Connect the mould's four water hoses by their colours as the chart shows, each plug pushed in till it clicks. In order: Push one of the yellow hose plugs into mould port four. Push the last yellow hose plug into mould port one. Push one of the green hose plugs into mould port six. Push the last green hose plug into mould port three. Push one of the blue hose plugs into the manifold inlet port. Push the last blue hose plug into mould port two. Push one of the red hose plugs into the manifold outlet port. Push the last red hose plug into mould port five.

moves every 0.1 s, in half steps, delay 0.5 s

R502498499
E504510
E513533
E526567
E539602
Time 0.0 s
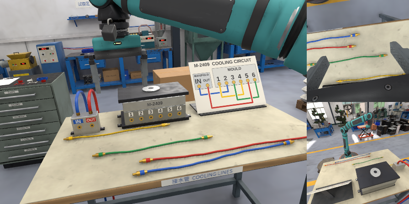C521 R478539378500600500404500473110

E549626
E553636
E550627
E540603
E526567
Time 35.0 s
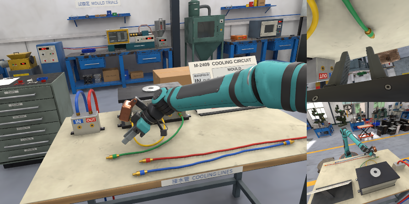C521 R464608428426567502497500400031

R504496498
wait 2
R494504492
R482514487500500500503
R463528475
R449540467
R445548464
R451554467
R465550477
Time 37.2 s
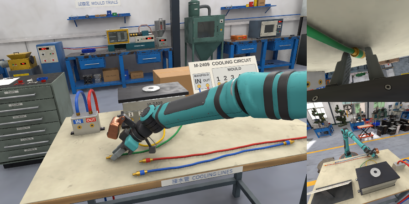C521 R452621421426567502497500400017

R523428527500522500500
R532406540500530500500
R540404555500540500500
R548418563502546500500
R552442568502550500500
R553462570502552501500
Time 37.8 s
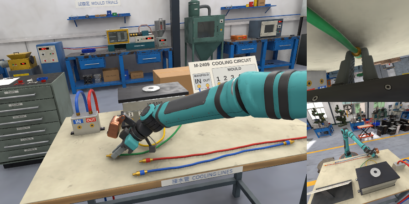C521 R453620422426567503495500400014

R555478571502552499500
R557488570502552499500
R560494572502552499500
R559498570500552500500
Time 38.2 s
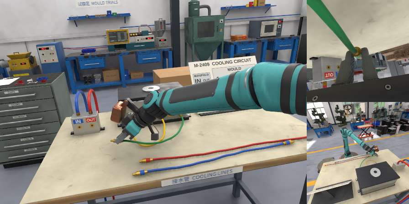C521 R458606429428567516477499403014

R560500571501552502500
R559500569500552500500
R560500570502552499500
R559498568501552499500
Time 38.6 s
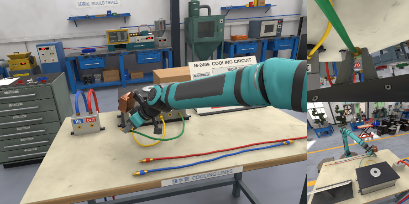C521 R466602440435567535452500412014

R559498569503554500500
R560500569503554500500
R561504567503554499500
R558512568501552498500
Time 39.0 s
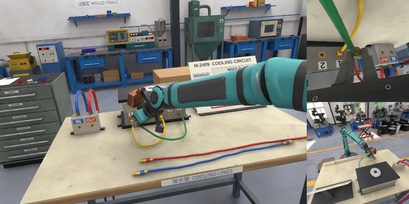C521 R476602452449567553428499431014

R548530563501548498500
R535548557501540498500
R521550551503530499500
R509540546
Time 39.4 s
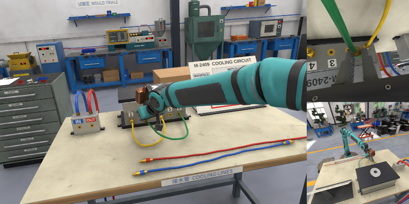C521 R485603463465567565411499454014

R503522531
R501508516500504500500
R501500504
hold
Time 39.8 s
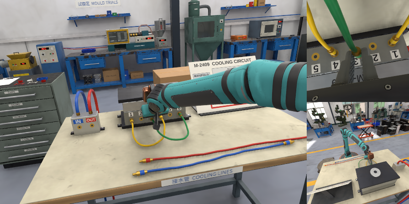C521 R492608473483567572403500477014

hold
hold
hold
R501498504
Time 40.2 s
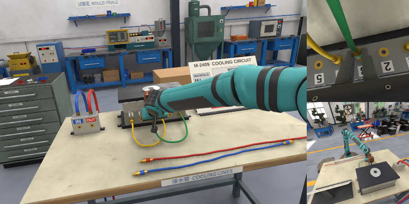C521 R492612478487567573402500482014

R498498512
R497498518
R496498522
R498498524
R497496526
R497498528
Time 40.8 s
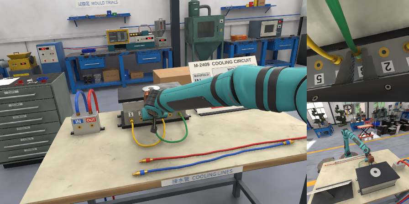C521 R492612478487567573402500483014

R497498528
R498498522
R499498518
R502498502
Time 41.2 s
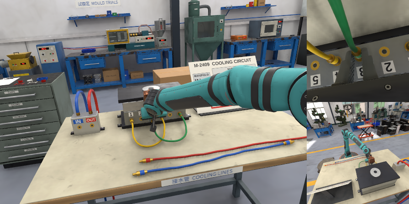C521 R491612481487567573402500483014

R503498492
R504498490
hold
hold
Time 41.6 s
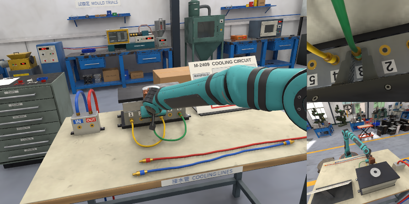C521 R490612484487568572401500483014

R505496493
hold
hold
R505496493498500500516
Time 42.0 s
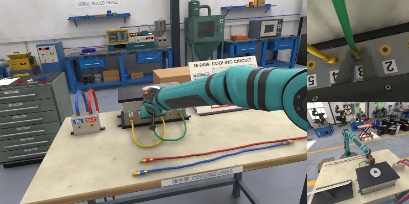C521 R491612484487567573402500483014

hold
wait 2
R501492492500498500500
R504476480500492500500
R506458458500482500500
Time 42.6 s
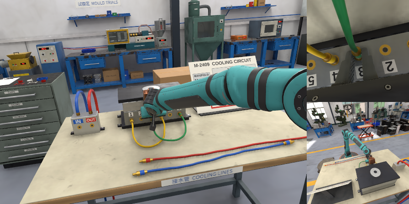C521 R491612484487566574402500482016

R507444430500470500500
R507448409500460500500
R504462396500452500500
R503482390499450502500
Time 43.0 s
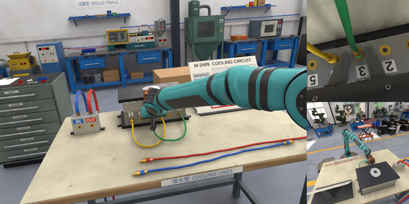C521 R491612482487567573402500482030

R503496387499448502500
R502502386499446502500
R501504386500446500500
R500504386500446500500
